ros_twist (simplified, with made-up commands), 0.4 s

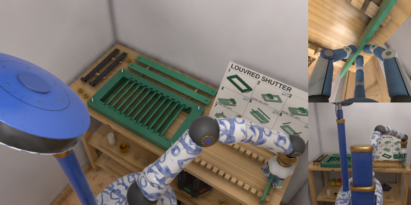R 441 -357 53, 0 -1 -100, 3 -100 1, 17, tips 0 -17 146, 14 8 146, -14 9 147. Base. Camera -253 -302 1220, 50 37 -78, 57 -82 -3

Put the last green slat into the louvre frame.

twist: {linear: {x: 0.000, y: 0.000, z: 0.000}, angular: {x: 0.00, y: 0.00, z: 0.00}}
gripper: {position: 0.008}
thumb: {thumb_x: 0.000, thumb_y: -0.002, thumb_z: 0.000}
index: {index_x: -0.014, index_y: -0.007, index_z: 0.001}
middle: {middle_x: 0.007, middle_y: -0.004, middle_z: 0.000}
cmd_vel: {linear: {x: 0.000, y: 0.000}, angular: {z: 0.000}}
